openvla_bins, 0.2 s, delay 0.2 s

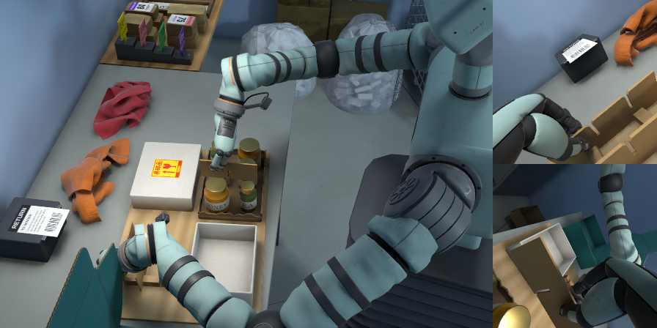R -63 1 1195, -31 64 70, -8 72 -69, 0, tips 13 32 104, 17 44 105, 3 44 105. L -262 224 1159, 2 54 84, 100 5 -5, 0, tips 13 -34 104, 18 -46 105, 4 -46 106. Base. Camera 1037, -1 -70 -72

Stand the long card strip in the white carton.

128 128 128 128 128 128 0 128 128 128 128 128 128 128 128 128 130 118 118 128 128 128 0 128 128 128 128 129 128 128 128 128 128 128 128
